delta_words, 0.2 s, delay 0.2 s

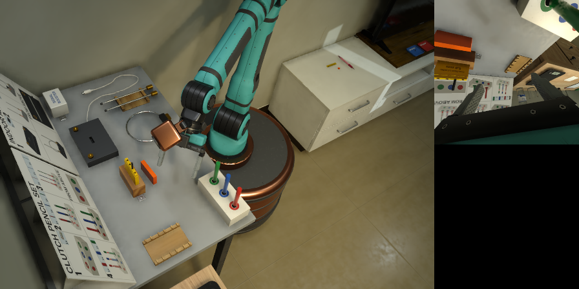R -1 994 685, -21 77 -60, 94 -1 -33, 101. Camera 1152, 9 78 62, 99 -12 0

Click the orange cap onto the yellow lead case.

R left 62 down 31 away 37 cw 21 tipleft 1
